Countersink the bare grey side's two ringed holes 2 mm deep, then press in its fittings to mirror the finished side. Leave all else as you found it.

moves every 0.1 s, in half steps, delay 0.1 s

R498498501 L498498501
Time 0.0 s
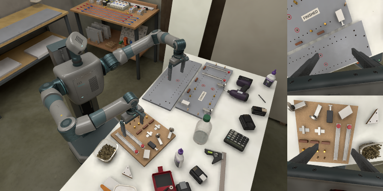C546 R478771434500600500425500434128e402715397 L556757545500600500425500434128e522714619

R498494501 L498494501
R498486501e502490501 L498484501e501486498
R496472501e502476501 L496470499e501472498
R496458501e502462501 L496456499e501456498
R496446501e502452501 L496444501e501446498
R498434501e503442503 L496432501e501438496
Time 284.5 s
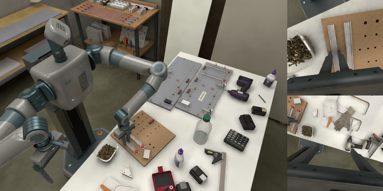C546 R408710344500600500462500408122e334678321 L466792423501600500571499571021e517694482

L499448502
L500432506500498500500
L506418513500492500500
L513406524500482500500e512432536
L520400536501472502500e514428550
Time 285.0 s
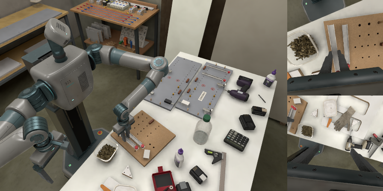C546 R407710344500600500462500408122e334678321 L466780424501600500569500573021e518687484

L529400554501462502500
L538408571500454500500
L546428587500448500500
L554450599500446500500
L562472607501444502500e517482632
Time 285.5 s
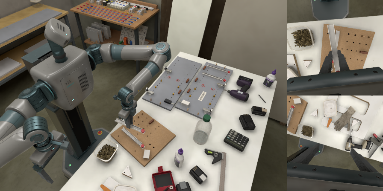C546 R407710344500600500462500408122e335678321 L474761436500600499543501590021e522673500

L566486615502444499500
L570494620502446499500
L570498622502446499500
L570498622500446500500
L569500622500446500500e479512659
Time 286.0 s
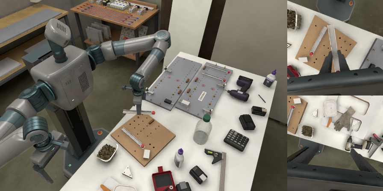C546 R408710344500600500462500408122e334679321 L489759461500600499504501600021e525671532

L569500622500444500500
L569500622502444499500
L570498622502444499500
L570498620502446499500
L570498622502446499500e438526631
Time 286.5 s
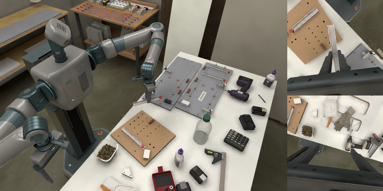C546 R408710344500600500462500408122e334679321 L504759486500600499464501593021e518675566

L568498620502446499500e435526619
L570498622502446499500e430526614
L570500620499446498500
L570500620501446498500
L568498620502444499500
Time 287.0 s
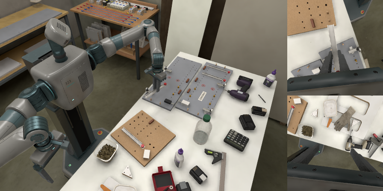C546 R408710344500600500462500408122e334678321 L519759512500600499430500572021e503682593

L568498620502444499500
L570498620502444499500
L570498620501446498500
L570498620501446498500
L570498620502446499500
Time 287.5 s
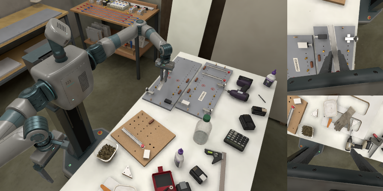C546 R408710345500600500462499408122e335678321 L534759537500600499407500538021e489689608

L570498620500446500500
L570498620502446499500
L570498620501446498500
L570496620501444498500
L569496618501444498500
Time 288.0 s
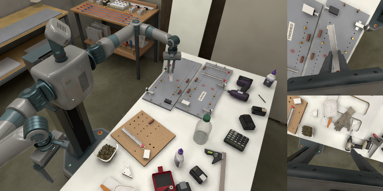C546 R408710345500600500462499408122e335678321 L549759563499600499400499498021e481692614

L569496618502444499500
L569498618502446499500
L571502615502446499500
L567510610501446498500
L562530599501446498500
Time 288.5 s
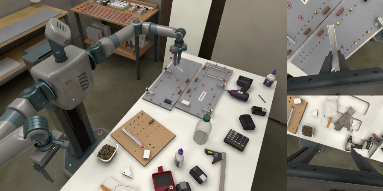C546 R408710345500600499462499408122e335678321 L564760588499600499409499459021e482691614

L555550589503446497500
Re502500501 L548576576504446499500e544494463
L540594564504446499500e551500457
L535598553501450498500e552504455
L528592542501458498500e549510453
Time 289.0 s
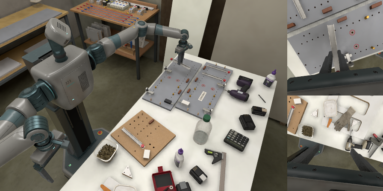C546 R408710345500600499462499408122e335678321 L574774606499600499432499426021e490691607

L518562526501474498500
hold
L501506504501496498500
hold
L498496499
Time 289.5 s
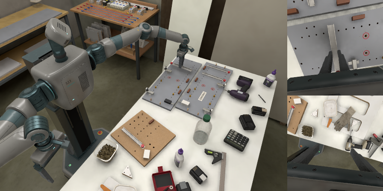C546 R408710345500600499462499408122e335679321 L577785610500600500444500417021e496692601

hold
hold
hold
L496496495
L496494493
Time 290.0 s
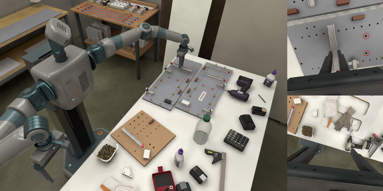C546 R408710345500600499462499408122e335679321 L578785610500600500445500417021e496692602

hold
hold
hold
L499512504500496500500
L502524508500494500500
L502524506500494500500
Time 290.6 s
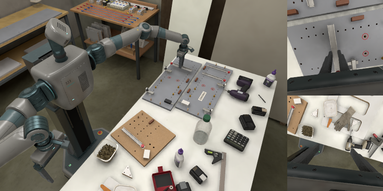C546 R408710345500600499462499408122e335679321 L578786610500600500445500416021e497693601

hold
hold
hold
hold
hold
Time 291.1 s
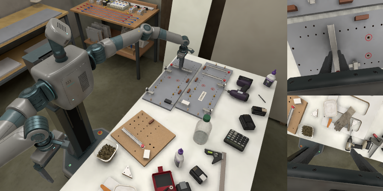C546 R408710345500600499462499408122e335679321 L578789610500600500447500415021e498693600

hold
L496496501
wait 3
L500500500
L502506499
L501508498
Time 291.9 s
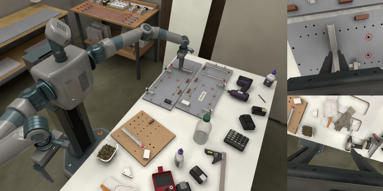C546 R408710345500600499462499408122e335679321 L578789611500600500447500415021e498693600

L501508498
L499508498
L498506499
L496506499
L496508499
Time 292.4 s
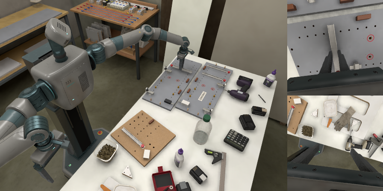C546 R408710345500600499462499408122e335679321 L579791610500600500447500415021e499694598

L496510501
L496514501
L496514501500500500500
hold
hold
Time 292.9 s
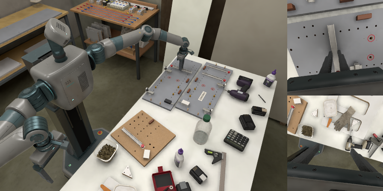C546 R407710344500600500462500408122e335679321 L579792610501600500447500415021e500695598

hold
hold
hold
L498512501
L498518501
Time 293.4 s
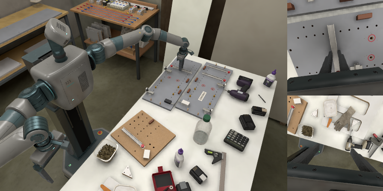C546 R408710344500600500462499408122e335679321 L578793610500600500447500415021e500695598

L496528501
L497534503
L496526501
L498514501
L498506501
